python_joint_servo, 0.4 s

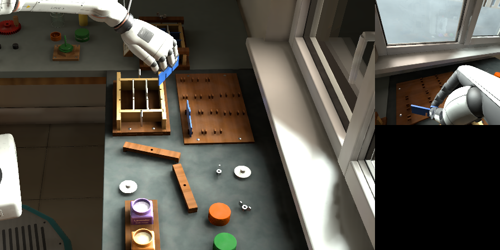R joints -24 4 107 -59 49 100, 679 171 130, 37 30 -88, 63 -77 1, 0, tips 21 57 176, 24 76 178, 9 64 89, -14 61 79, -31 60 72. Torso joints 278. Base. Camera 273 -1226 1131, 25 72 -65, 96 -28 5
arm.servo_j([-0.414, 0.074, 1.865, -1.033, 0.847, 1.737])
arm.gripper.move(0.000)
arm.move_thumb(0.021, 0.057, 0.176)
arm.move_index(0.024, 0.076, 0.178)
arm.move_middle(0.009, 0.064, 0.089)
arm.move_ring(-0.014, 0.061, 0.079)
arm.move_little(-0.031, 0.060, 0.072)
torso.move(0.278)
base.move(0.000, 0.000, 0.000)

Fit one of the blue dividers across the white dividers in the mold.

arm.servo_j([-0.593, 0.185, 1.727, -1.287, 1.520, 2.014])
arm.move_thumb(0.023, 0.072, 0.171)
arm.move_index(0.026, 0.060, 0.172)
arm.move_ring(-0.015, 0.061, 0.079)
